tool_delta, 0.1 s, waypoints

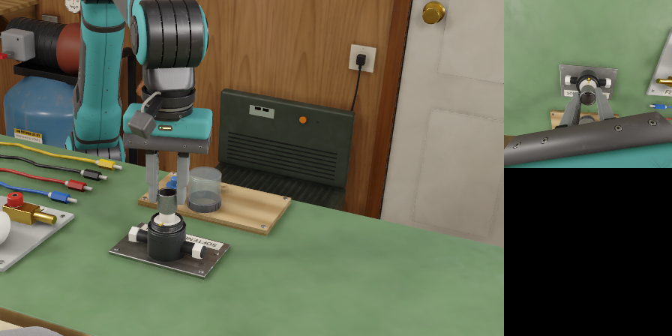R -90 466 907, 0 100 0, -100 0 6, 27. Camera 566, 2 42 91, 100 -6 0

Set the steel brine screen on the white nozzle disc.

R500500506500501501496
